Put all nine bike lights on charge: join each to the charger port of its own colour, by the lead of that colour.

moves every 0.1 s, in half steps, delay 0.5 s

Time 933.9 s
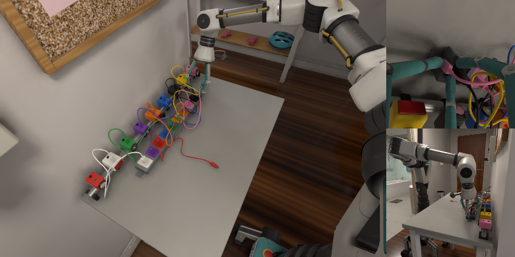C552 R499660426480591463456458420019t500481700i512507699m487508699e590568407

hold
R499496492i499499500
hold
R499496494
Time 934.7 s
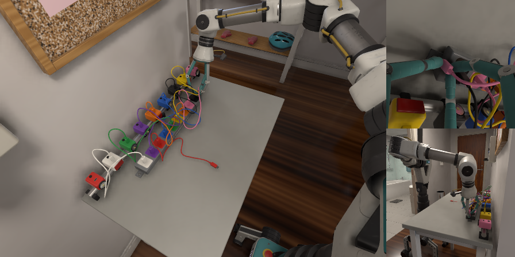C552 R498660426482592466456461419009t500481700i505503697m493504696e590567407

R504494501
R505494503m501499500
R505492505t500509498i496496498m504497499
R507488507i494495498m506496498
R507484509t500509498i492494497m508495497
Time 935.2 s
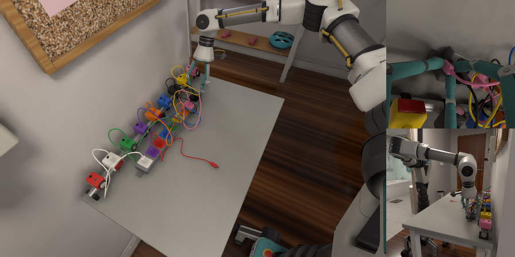C552 R499660426482592466456461419008t500482699i505504697m493504696e590567407

R507484507t500510497i490493496m509494497
Rt500511496i489492495m511493496
Rt500513496i487492495m512492495
Rt500514496i486491494m512492495
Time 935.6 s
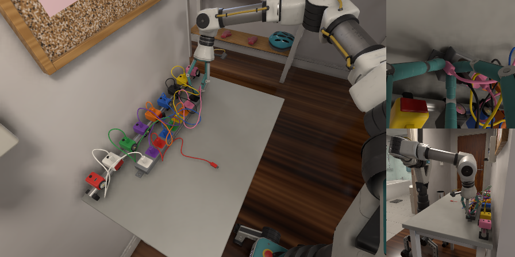C552 R499659427481592465456461419006t500486699i505504697m493505697e590567407

Rt500515495i485490493m514491494
Rt500516494i483489492m516490493
R504496497t500517494i482488491m517489492
R508494503t500518493i481487490m518489491
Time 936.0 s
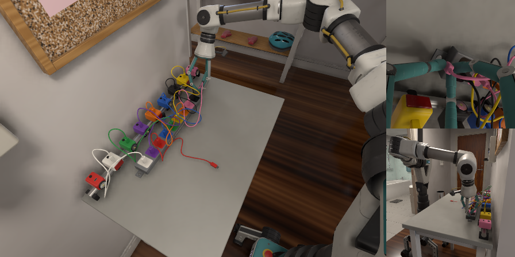C552 R500658429481592465456461419004t500487699i504504697m495504697e590567407

R517490508t500519493m519488491
R530488510504502497500t500520492i480486489m521487490
R540486508509504495500t500519493i481487490m519488491
R545484504519510489500t500518493i482488491m518489491e542484500
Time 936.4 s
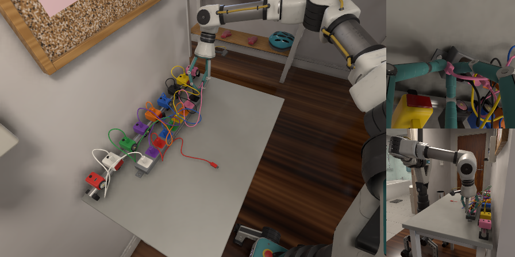C552 R500657429481592465456461419003t500488699i503504697m495504697e590567407

R546484495528512484500i483488491m517489492e546482499
R545486487533514479500t500517494i484488492m516490493e546488497
R544490481535516477500i484489492e540502500
R542492480533516475500i485489492
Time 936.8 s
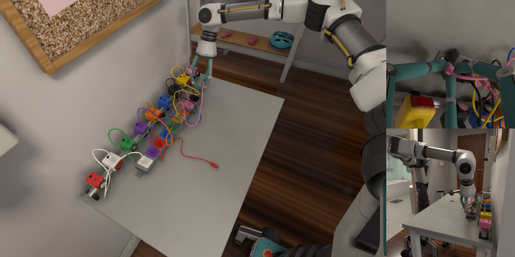C552 R502657430482592466456461419002t500488699i503504697m495504697e592567407

R541494478533516475500t500516494
R541498476533516475500i485489493m515490493
R541500474532516473500e500510502
R538502472532516473500
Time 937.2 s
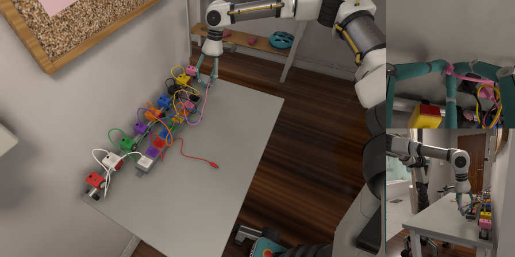C552 R510655432488597480448476418003t500488699i503504697m495504697e601564407

R536506470530516471500
R534508471530516471500
R536514470530516469500
R534518471528516470500
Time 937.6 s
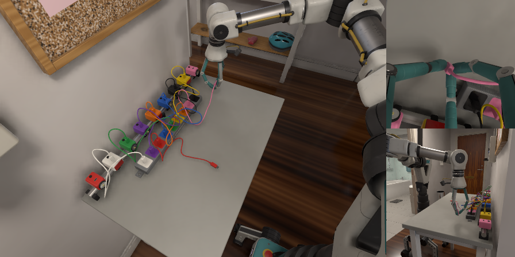C552 R518655430501600500439501421003t500488699i503504697m495504697e606564407

R530522473528516470500
R527526476528516470500
R525530480526516470500
R522534485522514473500
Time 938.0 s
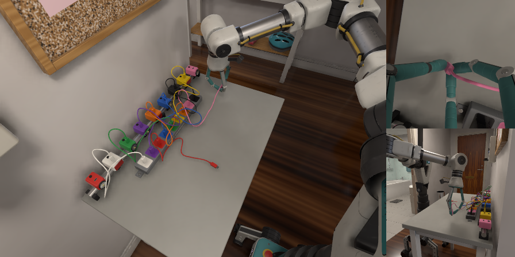C552 R526656427518597518434525430003t500488699i503504697m495504697e603565407

R521534491517512477500
R520530497510508486500
R518526501505504493500t500512496i489491494m511493495
Rt500504499i496497499m504498499
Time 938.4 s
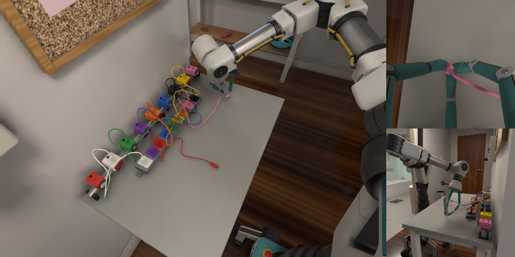C552 R532659424536588531434548442003t500488699i503504697m495504697e593565407

Rt500499500i501500500m499500500
Rt500499500i501501500m499500500
Rt500499500i502501500m499501500
Rt500499499i502502500m498502500
